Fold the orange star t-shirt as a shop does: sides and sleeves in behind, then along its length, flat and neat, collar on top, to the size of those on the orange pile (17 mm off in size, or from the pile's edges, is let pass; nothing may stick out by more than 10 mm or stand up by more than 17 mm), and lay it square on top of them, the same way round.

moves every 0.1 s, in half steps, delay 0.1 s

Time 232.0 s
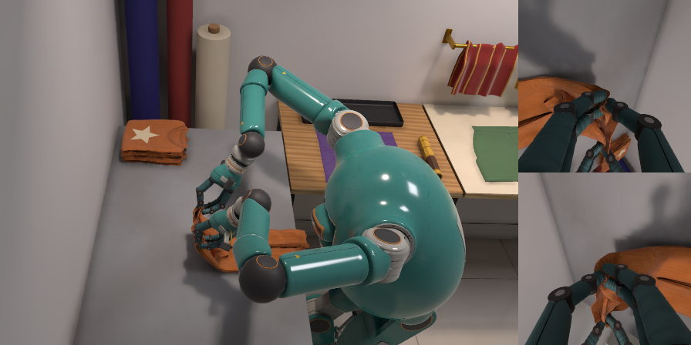C541 R488795544446581476582557505000t500492646i512505647m488505647e526734631 L490796512444581518417444496000t500508646i512495647m488495647e523731428

hold
L500502500500500500500
hold
hold
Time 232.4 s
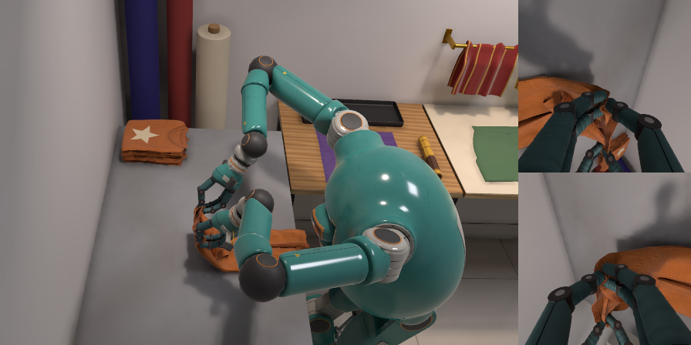C541 R488795545445580476582558504000t500492646i512505647m488505647e527734632 L490796512443580518418443496000t500508646i512495647m488495647e523731428

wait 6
L498500499
R498500499 L496500499 B499500500
R494500500 L494500498 B497500500
R490500499 L492500500 B495500500
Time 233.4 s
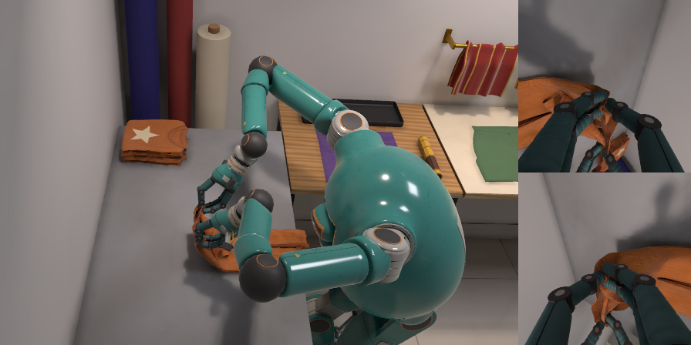C541 R488795544445580476582557505000t500492646i512505647m488505647e527734631 L490796512443580518418443496000t500508646i512495647m488495647e523731428

R487500500 L489500501 B494500500
R485500500 L485500500 B493500500
R482500499e497496495 L482500499 B491500500
R477500499e497496491 L478500497 B489500500
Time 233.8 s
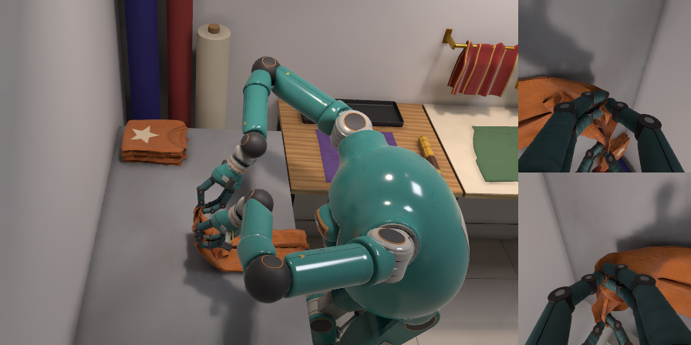C541 R488795545445580476582557505000t500492646i512505647m488505647e529734631 L489796512443580518418443496000t500508646i512495647m488495647e526731428

R477500499e497498495 L477498499 B488500500
R475498499 L475498499 B487500500
R471502499 L471502499 B486500500
R471502499 L469502499 B485500501
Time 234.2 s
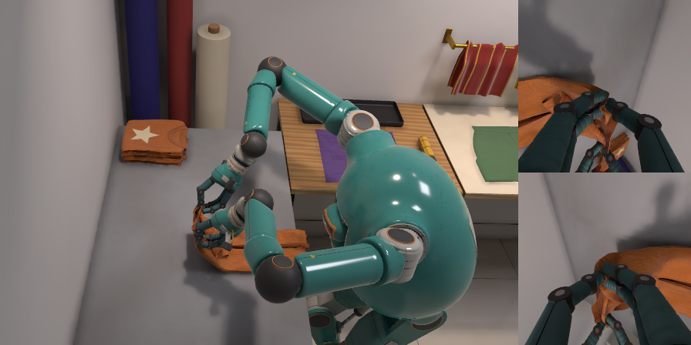C541 R488795544445580476582557505000t500492646i512505647m488505647e533734630 L490796511443580518418443496000t500508646i512495647m488495647e531731428

R469500499 L469498499 B484500501
R467500498 L469500499 B484500500
R469500499 L469500499 B484500500
R469500499 L467500498 B484500500
